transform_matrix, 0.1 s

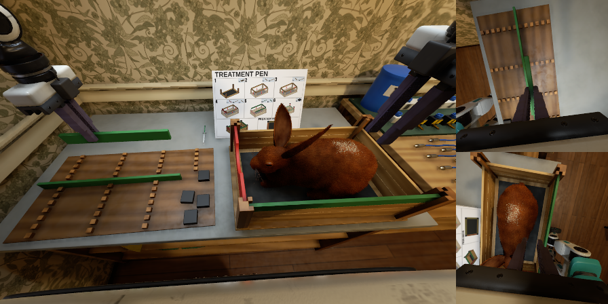R 366 -337 1122, -1 0 -100, -100 0 1, 26. L 489 371 1034, 1 1 -100, 100 2 1, 9. Base. Head -3 50. Camera 147 -4 1341, 64 -3 -76, -5 -100 0
right matrix: 0.000 -1.000 -0.014 0.366 -1.000 0.000 0.003 -0.337 -0.003 0.014 -1.000 1.122; gripper: 0.026
left matrix: -0.019 1.000 0.006 0.489 1.000 0.019 0.007 0.371 0.007 0.006 -1.000 1.034; gripper: 0.009
base: 0.000 0.000 0.000
head: -0.053 0.871

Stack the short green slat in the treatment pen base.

right matrix: 0.000 -1.000 -0.006 0.395 -1.000 0.000 0.003 -0.325 -0.003 0.006 -1.000 1.151
left matrix: -0.014 1.000 0.002 0.485 1.000 0.014 -0.001 0.315 -0.001 0.002 -1.000 1.062; gripper: 0.000
head: -0.051 0.869
